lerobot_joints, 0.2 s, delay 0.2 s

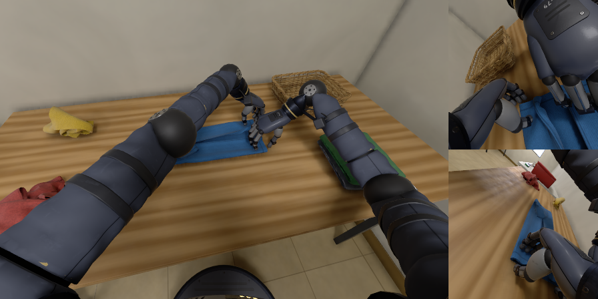R joints 52 29 -38 78 89 -93 -65, 549 -138 21, -2 8 -100, -17 98 9, 36, tips 15 21 124, 21 72 125, 4 72 125, -13 73 122, -28 75 109. L joints 81 -19 -64 7 86 -61 -51, 680 -110 16, -2 5 -100, -36 93 5, 35, tips 15 -22 124, 21 -72 125, 4 -72 125, -12 -73 122, -28 -74 109. Torso joints 591. Base. Head 0 50. Camera 127 0 498, 64 0 -77, 0 -100 0
{"right_j1.pos": 51.6, "right_j2.pos": 28.9, "right_j3.pos": -37.8, "right_j4.pos": 78.0, "right_j5.pos": 89.0, "right_j6.pos": -93.1, "right_j7.pos": -65.4, "right_grip.pos": 38, "right_thumb_x.pos": 14.9, "right_thumb_y.pos": 21.4, "right_thumb_z.pos": 124.4, "right_index_x.pos": 21.2, "right_index_y.pos": 72.5, "right_index_z.pos": 125.3, "right_middle_x.pos": 4.0, "right_middle_y.pos": 72.4, "right_middle_z.pos": 125.2, "right_ring_x.pos": -12.6, "right_ring_y.pos": 72.9, "right_ring_z.pos": 121.8, "right_little_x.pos": -27.8, "right_little_y.pos": 74.6, "right_little_z.pos": 109.1, "left_j1.pos": 81.1, "left_j2.pos": -19.1, "left_j3.pos": -64.3, "left_j4.pos": 7.2, "left_j5.pos": 86.2, "left_j6.pos": -61.3, "left_j7.pos": -50.7, "left_grip.pos": 37, "left_thumb_x.pos": 14.6, "left_thumb_y.pos": -21.7, "left_thumb_z.pos": 124.1, "left_index_x.pos": 20.8, "left_index_y.pos": -71.7, "left_index_z.pos": 125.2, "left_middle_x.pos": 3.9, "left_middle_y.pos": -72.3, "left_middle_z.pos": 125.2, "left_ring_x.pos": -12.5, "left_ring_y.pos": -72.8, "left_ring_z.pos": 121.9, "left_little_x.pos": -27.5, "left_little_y.pos": -74.4, "left_little_z.pos": 109.4, "t1.pos": 591.1, "forward.pos": 0.0, "left.pos": 0.0, "turn_left.pos": 0.0, "pan.pos": -0.1, "tilt.pos": 49.9}

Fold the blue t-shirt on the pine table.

{"right_j1.pos": 51.4, "right_j2.pos": 28.8, "right_j3.pos": -37.8, "right_j4.pos": 77.8, "right_j5.pos": 88.8, "right_j6.pos": -92.8, "right_j7.pos": -65.8, "right_grip.pos": 38, "right_thumb_x.pos": 15.0, "right_thumb_y.pos": 21.2, "right_thumb_z.pos": 124.4, "right_index_x.pos": 21.2, "right_index_y.pos": 72.7, "right_index_z.pos": 125.2, "right_middle_x.pos": 4.0, "right_middle_y.pos": 72.7, "right_middle_z.pos": 125.1, "right_ring_x.pos": -12.6, "right_ring_y.pos": 72.9, "right_ring_z.pos": 121.7, "right_little_x.pos": -27.8, "right_little_y.pos": 74.7, "right_little_z.pos": 109.1, "left_j1.pos": 81.3, "left_j2.pos": -19.0, "left_j3.pos": -69.0, "left_j4.pos": 7.2, "left_j5.pos": 91.0, "left_j6.pos": -61.0, "left_j7.pos": -50.7, "left_grip.pos": 39, "left_thumb_x.pos": 15.5, "left_thumb_y.pos": -20.2, "left_thumb_z.pos": 124.2, "left_index_x.pos": 20.8, "left_index_y.pos": -72.0, "left_index_z.pos": 125.3, "left_middle_x.pos": 3.9, "left_middle_y.pos": -72.4, "left_middle_z.pos": 125.2, "left_ring_x.pos": -12.5, "left_ring_y.pos": -72.8, "left_ring_z.pos": 121.9, "left_little_x.pos": -27.5, "left_little_y.pos": -74.6, "left_little_z.pos": 109.4, "t1.pos": 590.0, "forward.pos": 0.0, "left.pos": 0.0, "turn_left.pos": 0.0, "pan.pos": -0.1, "tilt.pos": 49.9}
